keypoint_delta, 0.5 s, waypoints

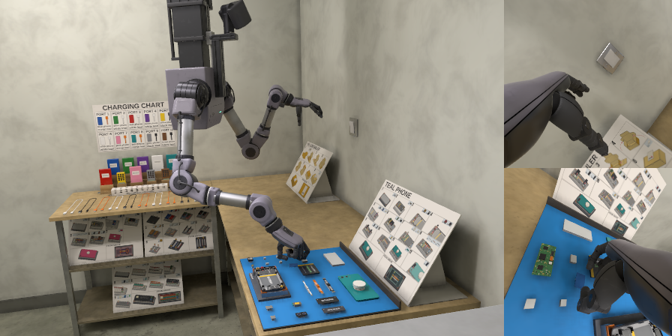R 114 637 1296, 0 100 0, 97 0 -26, 20, tips 15 22 108, 23 71 110, 5 43 74, -11 40 66, -27 38 60. L 288 221 2047, 38 91 18, -92 35 18, 96, tips 15 12 123, 26 -105 124, 5 -106 125, -16 -106 122, -40 -102 103. Base. Camera 665, -1 22 98, 100 5 0

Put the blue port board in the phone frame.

R503522503498500497500500503t500500500i500500500m500500500r500500500l500500500 L500500500t500500500i500500500m500500500 B500500500
